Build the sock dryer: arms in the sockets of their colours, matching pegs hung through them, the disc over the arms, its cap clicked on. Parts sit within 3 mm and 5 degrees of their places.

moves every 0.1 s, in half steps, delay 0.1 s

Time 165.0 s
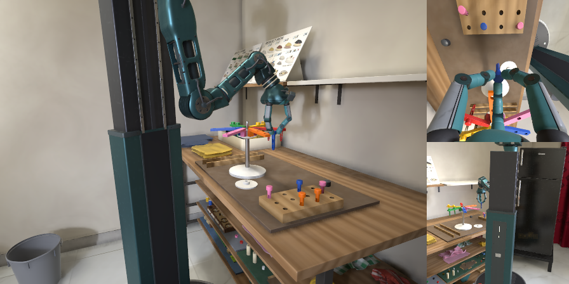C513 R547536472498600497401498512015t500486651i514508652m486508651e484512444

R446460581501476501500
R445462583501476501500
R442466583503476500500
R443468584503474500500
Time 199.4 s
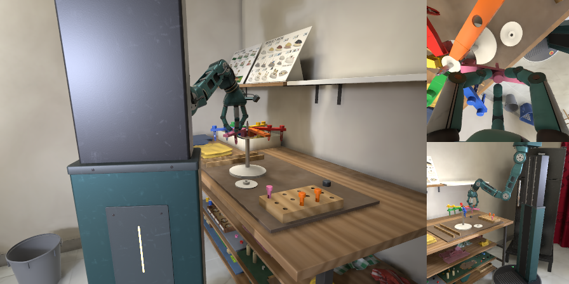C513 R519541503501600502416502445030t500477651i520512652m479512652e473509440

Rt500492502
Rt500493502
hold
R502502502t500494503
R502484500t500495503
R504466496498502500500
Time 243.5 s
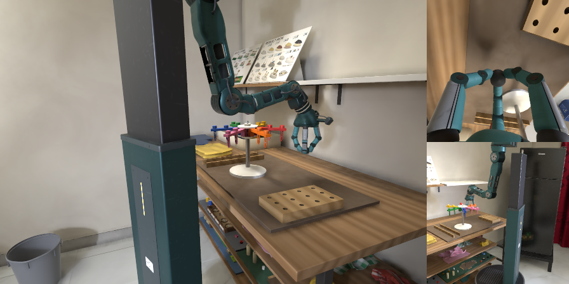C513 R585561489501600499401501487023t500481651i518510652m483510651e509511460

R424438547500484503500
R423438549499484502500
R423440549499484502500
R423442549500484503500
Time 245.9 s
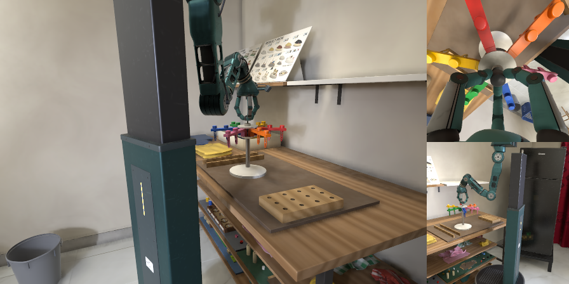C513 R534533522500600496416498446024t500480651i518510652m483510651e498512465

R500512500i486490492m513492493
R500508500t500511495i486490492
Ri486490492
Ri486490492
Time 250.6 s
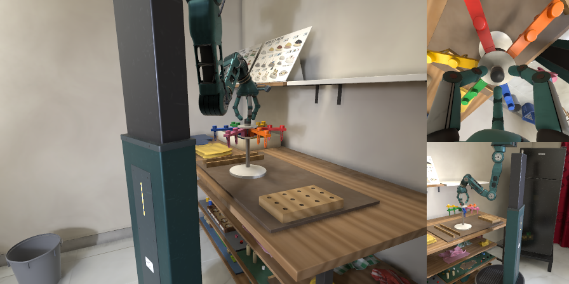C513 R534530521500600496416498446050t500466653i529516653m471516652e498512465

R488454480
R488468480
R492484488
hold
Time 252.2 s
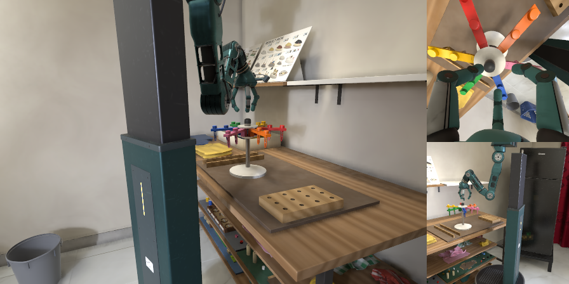C513 R532523518500600496416498446060t500462653i533519653m467519652e499512468

done
